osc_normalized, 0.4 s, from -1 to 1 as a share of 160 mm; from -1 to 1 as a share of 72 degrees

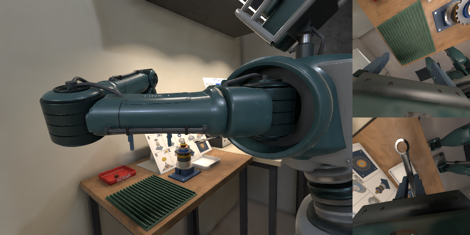R 395 -165 1024, -1 -1 -100, -97 25 1, 17. L 401 216 1072, 0 -1 -100, -62 -78 1, 110. Base. Camera -59 558 1227, 70 -71 -13, -72 -70 -6

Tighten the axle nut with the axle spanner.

[0.052, 0.248, 0.049, 0.002, -0.009, -0.077, 0.86, 0.000, 0.000, 0.000, 0.000, 0.000, 0.000, -1.00, 0.000, 0.000, 0.000]
